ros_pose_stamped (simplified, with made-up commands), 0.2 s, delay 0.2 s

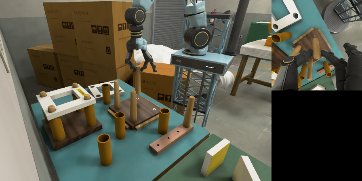R 475 -178 1131, -4 5 -100, -62 78 6, 21, tips 0 -24 175, 30 95 176, 0 21 177, -30 94 176. Base. Camera 1185 343 1453, -70 -53 -47, -60 80 0
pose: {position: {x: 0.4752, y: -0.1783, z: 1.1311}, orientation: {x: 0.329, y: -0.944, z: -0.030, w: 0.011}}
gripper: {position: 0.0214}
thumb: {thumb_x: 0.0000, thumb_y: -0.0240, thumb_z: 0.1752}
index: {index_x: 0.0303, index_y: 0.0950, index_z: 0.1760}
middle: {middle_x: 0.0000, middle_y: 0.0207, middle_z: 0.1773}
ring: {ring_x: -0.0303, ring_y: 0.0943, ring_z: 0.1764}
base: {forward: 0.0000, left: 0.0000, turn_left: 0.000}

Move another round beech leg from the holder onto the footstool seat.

pose: {position: {x: 0.4593, y: -0.1904, z: 1.1022}, orientation: {x: 0.329, y: -0.944, z: -0.030, w: 0.011}}
gripper: {position: 0.0065}
thumb: {thumb_x: 0.0000, thumb_y: -0.0110, thumb_z: 0.1707}
index: {index_x: 0.0303, index_y: 0.0949, index_z: 0.1760}
middle: {middle_x: 0.0000, middle_y: 0.0010, middle_z: 0.1696}
ring: {ring_x: -0.0303, ring_y: 0.0950, ring_z: 0.1765}
base: {forward: -0.0001, left: 0.0000, turn_left: 0.000}
